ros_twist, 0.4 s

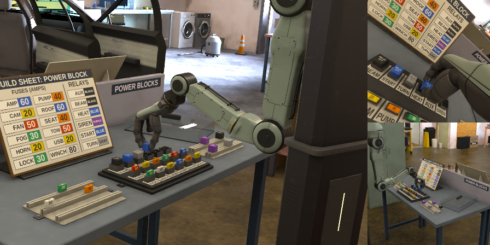R 508 186 71, 0 0 -100, 95 32 0, 21, tips 20 34 148, 31 74 150, 7 75 150, -13 52 68. Base. Camera -966 1119 613, 78 -57 -25, -57 -81 8

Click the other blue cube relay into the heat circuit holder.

twist: {linear: {x: 0.001, y: -0.001, z: -0.069}, angular: {x: -0.01, y: 0.00, z: -0.03}}
gripper: {position: 0.006}
thumb: {thumb_x: 0.000, thumb_y: 0.000, thumb_z: 0.000}
index: {index_x: 0.000, index_y: 0.000, index_z: 0.000}
middle: {middle_x: 0.000, middle_y: 0.000, middle_z: 0.000}
ring: {ring_x: 0.000, ring_y: 0.000, ring_z: 0.000}
cmd_vel: {linear: {x: 0.000, y: 0.000}, angular: {z: 0.000}}
